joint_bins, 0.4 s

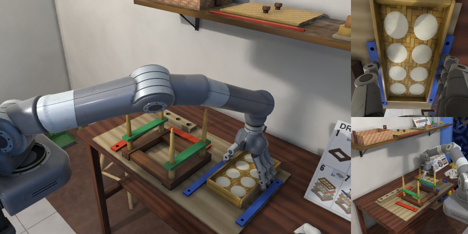R joints 50 69 38 56 -61 77 54, 667 -402 60, 0 -1 -100, -4 -100 1, 152, tips 0 -91 177, 30 89 179, 0 90 178, -30 89 179. Torso joints 751. Camera -133 -742 786, 64 56 -52, 66 -75 2

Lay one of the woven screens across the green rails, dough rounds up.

128 129 127 128 128 126 129 225 128 137 131 128 124 129 128 125 130 128 124 129 128
